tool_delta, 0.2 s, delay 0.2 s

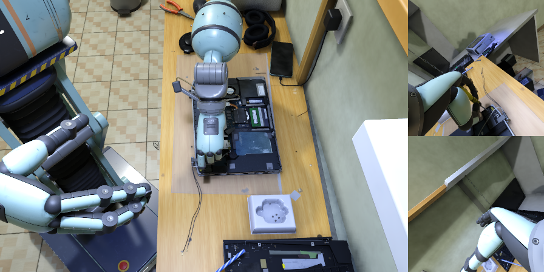R -104 322 184, 69 32 65, 67 8 -74, 96, tips 15 -12 123, 21 106 124, 4 106 125, -13 107 122. L 13 737 415, 4 100 -4, 0 4 100, 0, tips 18 -35 107, 22 -55 108, 7 -45 63, -10 -43 56. Camera 814, 1 84 55, 100 -1 0

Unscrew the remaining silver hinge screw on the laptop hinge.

R500500500 L501500500500500500501t502489495i499510494r500500500
